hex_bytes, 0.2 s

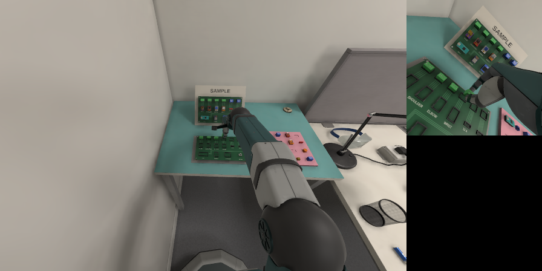R 109 544 480, -3 100 -2, 2 2 100, 2, tips 15 34 124, 16 56 126, 6 44 65. Base. Head 83 49. Camera 605, 0 76 65, 100 0 0

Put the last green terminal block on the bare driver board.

7FF806874800800800FFF800800800800800800800800800800800800800800
